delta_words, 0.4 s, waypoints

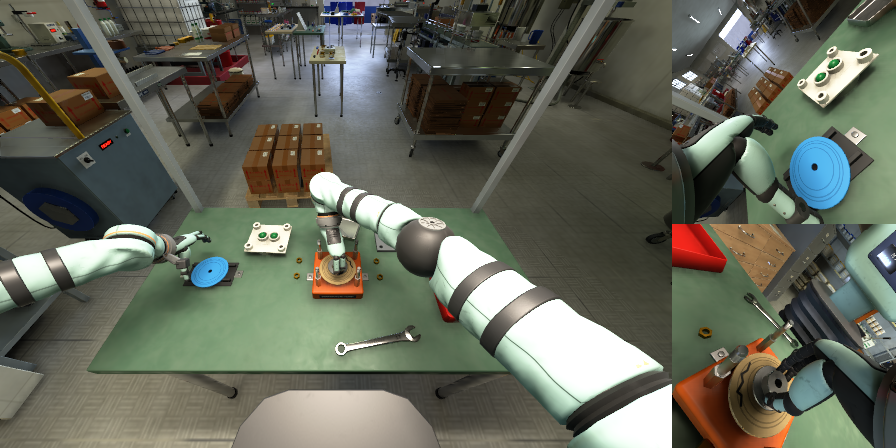R 6 522 346, 1 100 0, 17 0 -99, 27, tips 13 19 104, 18 59 105, 3 58 105. L -376 515 353, 0 100 -1, 0 -1 -100, 81, tips 12 23 96, 18 -102 96, 4 -103 97. Base. Head 0 42. Camera 600, 0 73 69, 100 0 0

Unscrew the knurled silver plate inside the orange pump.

R right 1 up 1 cw 26 open 5t500497500i500503500m500503500 L right 0t501501500i500500500m500500500 B500500500
